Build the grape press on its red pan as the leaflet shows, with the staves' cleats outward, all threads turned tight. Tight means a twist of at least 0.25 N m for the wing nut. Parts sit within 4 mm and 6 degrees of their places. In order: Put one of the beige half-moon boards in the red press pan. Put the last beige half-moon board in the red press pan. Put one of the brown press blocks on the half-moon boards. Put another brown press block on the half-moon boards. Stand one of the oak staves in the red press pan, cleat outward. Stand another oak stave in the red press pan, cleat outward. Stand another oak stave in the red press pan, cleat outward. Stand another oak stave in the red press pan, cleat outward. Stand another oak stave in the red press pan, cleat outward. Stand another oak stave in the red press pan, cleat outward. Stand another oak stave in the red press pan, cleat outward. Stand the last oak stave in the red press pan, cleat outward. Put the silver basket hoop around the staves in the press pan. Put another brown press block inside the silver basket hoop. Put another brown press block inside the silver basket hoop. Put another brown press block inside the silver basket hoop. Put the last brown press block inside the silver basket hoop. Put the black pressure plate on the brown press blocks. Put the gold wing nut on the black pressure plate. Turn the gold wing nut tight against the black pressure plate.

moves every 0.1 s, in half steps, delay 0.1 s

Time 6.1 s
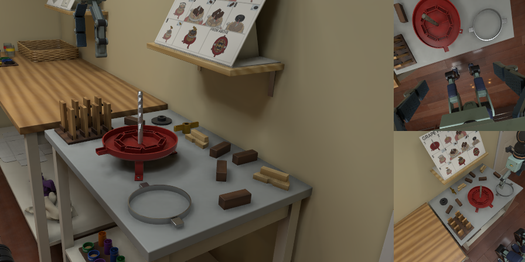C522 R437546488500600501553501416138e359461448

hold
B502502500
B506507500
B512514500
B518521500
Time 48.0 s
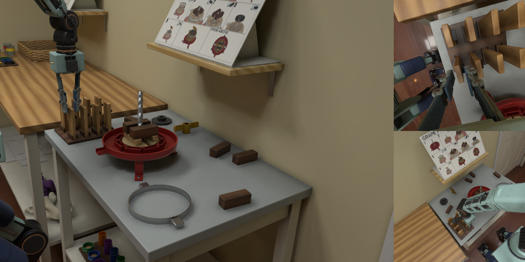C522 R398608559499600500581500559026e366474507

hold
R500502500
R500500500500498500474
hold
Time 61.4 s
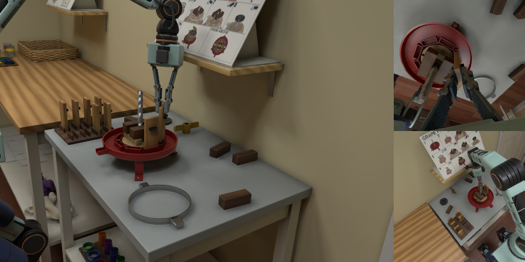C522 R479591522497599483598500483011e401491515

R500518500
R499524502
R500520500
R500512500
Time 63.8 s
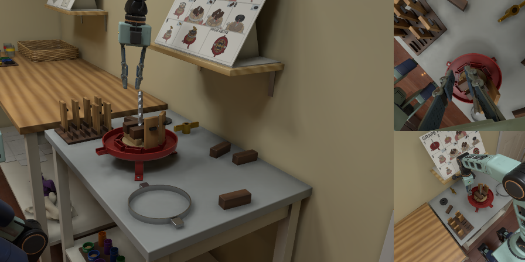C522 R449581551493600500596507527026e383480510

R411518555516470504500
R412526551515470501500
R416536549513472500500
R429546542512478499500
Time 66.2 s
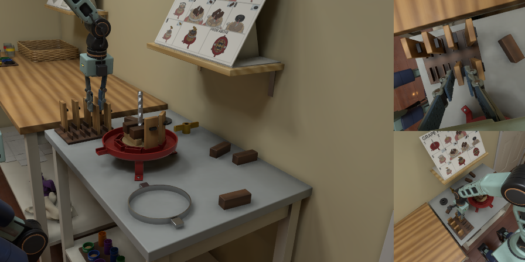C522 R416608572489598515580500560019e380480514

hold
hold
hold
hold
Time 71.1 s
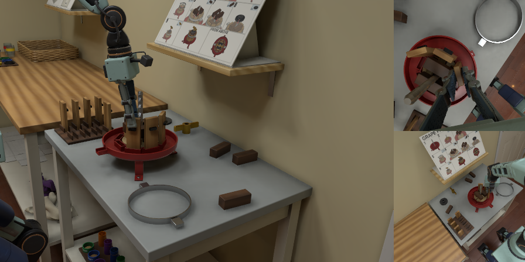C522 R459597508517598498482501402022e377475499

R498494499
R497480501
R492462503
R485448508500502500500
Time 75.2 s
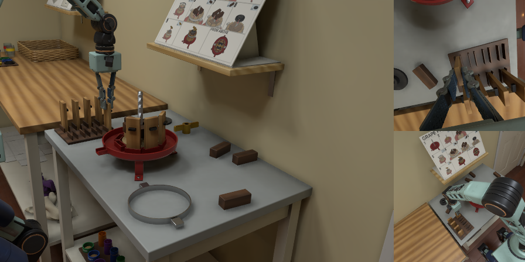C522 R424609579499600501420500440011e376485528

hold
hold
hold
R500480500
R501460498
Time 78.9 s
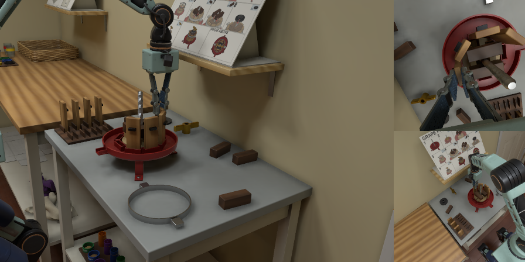C522 R476596535500600501418501443011e399489516

R500502500500500500500
hold
hold
hold
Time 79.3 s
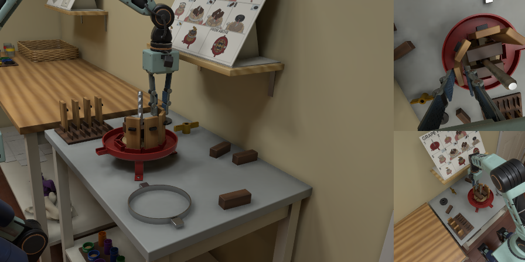C522 R476597535499600501418500443026e399489516

R500488500
R500468500
R496452503
R488444505
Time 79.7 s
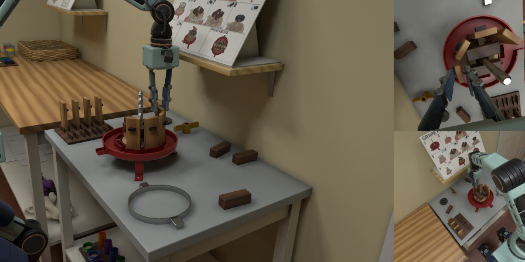C522 R476591535500600501418500443026e397488515

R469446516
R445452528
R421462540
R405472548
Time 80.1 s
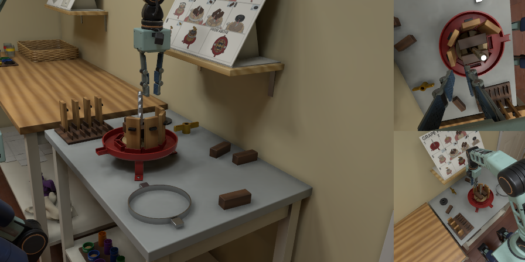C522 R464580541500600502418501443026e386481512

R395484549500498500500
R393492550
R390498551
R391502549
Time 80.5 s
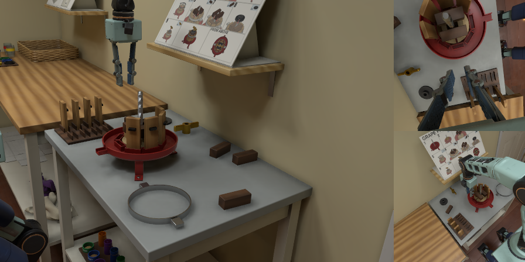C522 R440578552500600502419501442026e372475506

R392506547499498502500
R392508547
R392512547
R392516547
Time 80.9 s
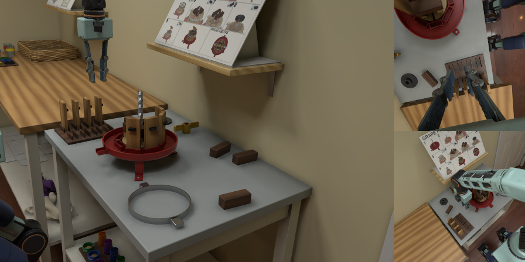C522 R416580562500600501419501441026e364473501

R393524546
R396532545500498500500
R406540541
R424550533
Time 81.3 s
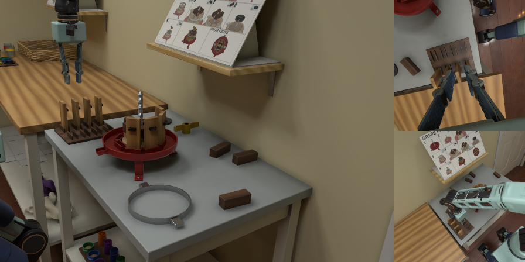C522 R393586572501600500420501441026e360473502

R450554523
R474552511
R491534504
hold
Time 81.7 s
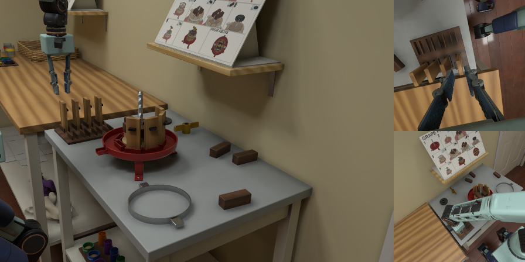C522 R385597575500600500419500441026e360474509

R500502500
hold
hold
R503520499
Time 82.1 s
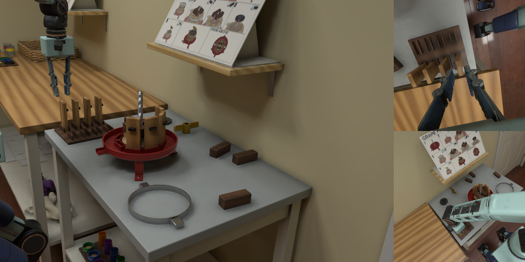C522 R385597575500600501420500441026e360474509

R503540499
R500548500
R500544500
R500532500502500501500
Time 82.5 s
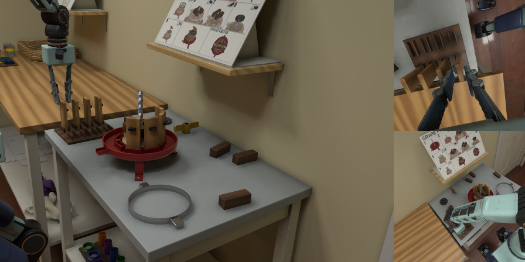C522 R386607575500600500419500441026e362477515

R500518500
hold
hold
R500500500500500500474
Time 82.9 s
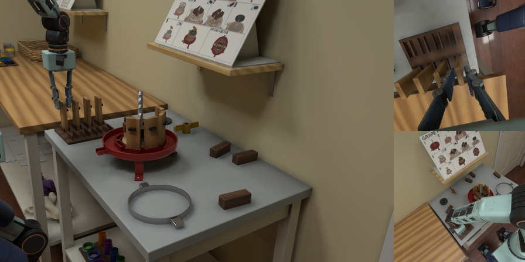C522 R386609575500600501419500441026e362477516

hold
hold
hold
hold
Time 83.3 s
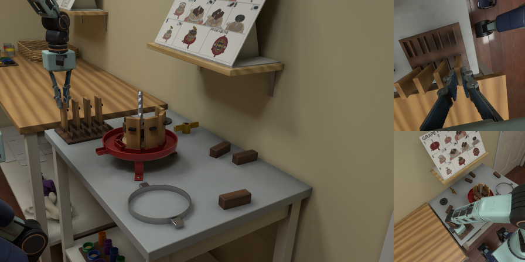C522 R386609575500600501419500441011e362477516

hold
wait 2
R500480500
R501460498500498500500
R507450495500490500500
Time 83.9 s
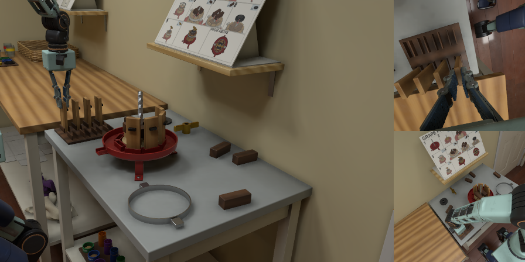C522 R386606575500600501420500441011e362476513

R515450488500478500500
R527452474498462499500
R535454462498448499500
R542460459499440502500
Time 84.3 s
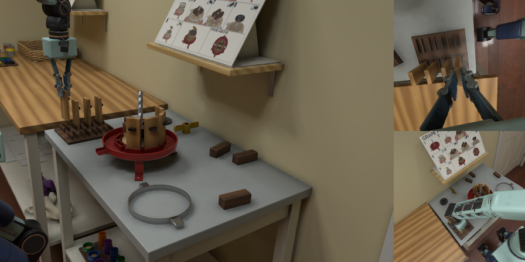C522 R390595571500600501435501424011e361473503

R545466456499434502500
R545472456498432499500
R546474454499432497500
R546478454498432499500
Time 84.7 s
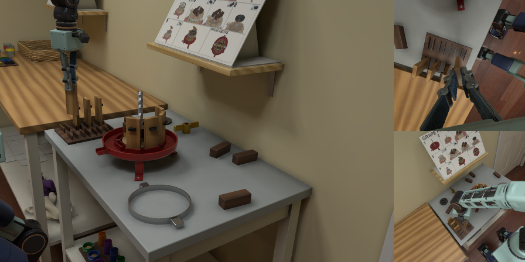C522 R399588562499600501473501404011e361472497

R548480455498432499500
R548482455498432499500
R548484455500432500500
R548486455500432500500
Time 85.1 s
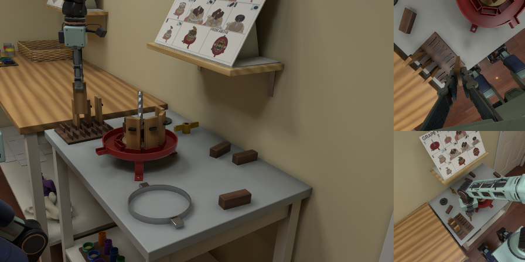C522 R411583551499600501531501405011e361471491

R546488454498432499500
R546488454498430499500
R547488452498430499500
R549490453498430499500
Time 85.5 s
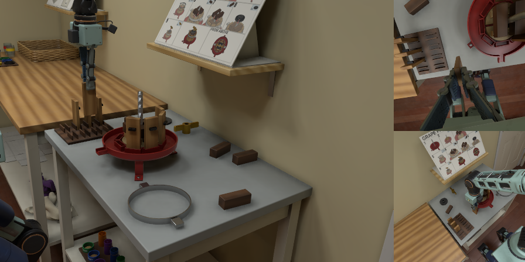C522 R421580541499600501574501433011e361471490

R548494455500430500500
R546496454500430500500
R546496454501430498500
R546500454499430497500
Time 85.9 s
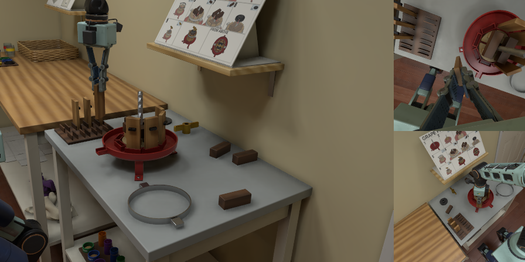C522 R431579532499600501596501474011e363471490

R548504455498432499500
R548510455498432499500
R545516456500434500500
R538524461500444500500
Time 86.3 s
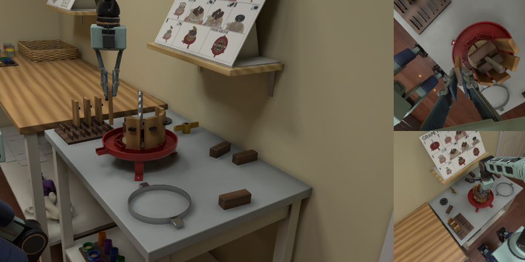C522 R443581521499600500595500532011e370473493

R529534470501456498500
R517540484499474497500e521508520
R506540492498488499500
R503524499
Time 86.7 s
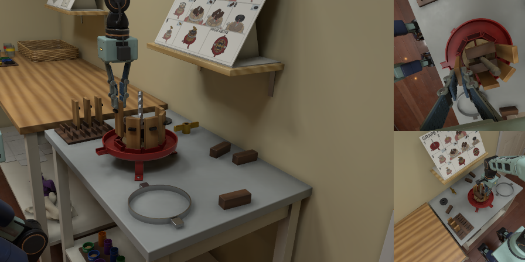C522 R448588515499600500582500557011e375474497

hold
hold
hold
R498506499
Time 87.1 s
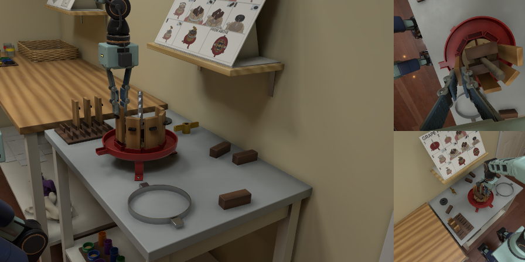C522 R449590515500600500582500557011e376474498

R497510501498498499500
R499510502
R500510500
R500518500
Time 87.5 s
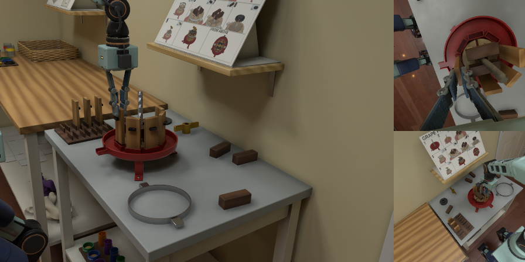C522 R448592515500600499581500558011e376475498

R500526500
R500520500
R500512500
hold
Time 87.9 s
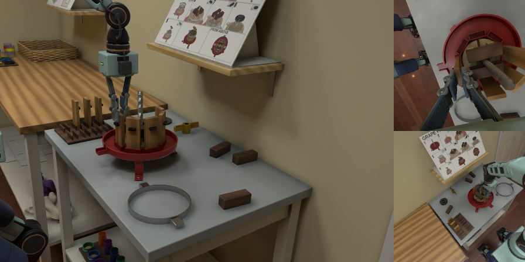C522 R448596515500600499581500558011e378476500

hold
R500506500500500500515
hold
R500502500
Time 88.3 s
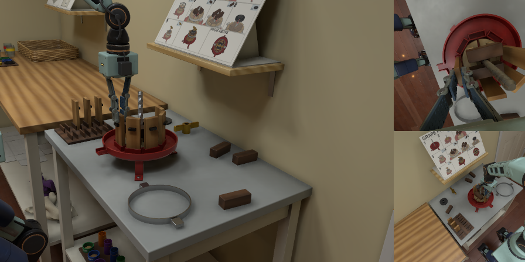C522 R448597515500600500581500558014e379476500

hold
R500488500
R500468500
R499452502500504500500
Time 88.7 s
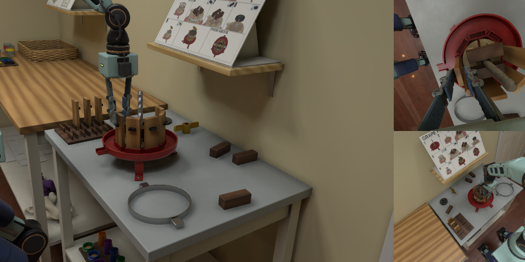C522 R448596515500600500581500558026e378475500

R495448506500510500500
R486450518500522500500
R475458530500538500500
R468466540500554500500
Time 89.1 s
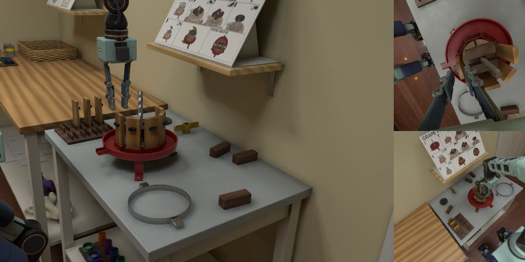C522 R446584518500600500588500547026e370473495

R464476547500564500500
R460482551500568500500
R459488553500568500500
R460492551502570501500
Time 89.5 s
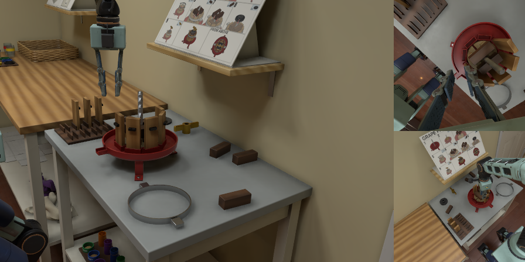C522 R438579528501600500600499501026e366472493

R458496550502570501500
R458498550500570500500
R460498551500570500500
R460500551502570501500
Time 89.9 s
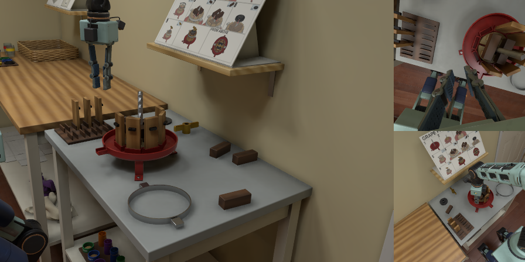C522 R428578540500600499586499450026e363472493

R460502551502570501500
R460504551502570501500
R459506553503570499500
R457506552503570499500
